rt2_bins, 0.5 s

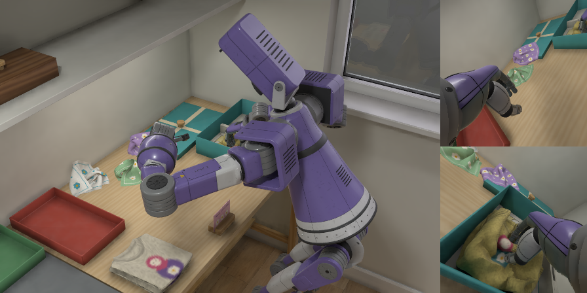R 447 -302 23, 3 0 -100, 100 0 3, 26, tips 14 19 125, 21 61 126, 4 58 126, -12 59 122. L 481 162 193, 1 0 -100, -87 49 -1, 30, tips 15 -24 124, 21 -69 126, 4 -69 126, -13 -69 122. Base. Camera -514 1322 1281, 45 -70 -55, -85 -53 0

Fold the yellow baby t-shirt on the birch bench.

0 128 128 127 128 128 128 255 127 131 128 128 120 128 128 120 128 128 121 127 128 128 128 128 128 128 175 128 128 128 128 128 128 128 128 128 128 128 128 128 128 128
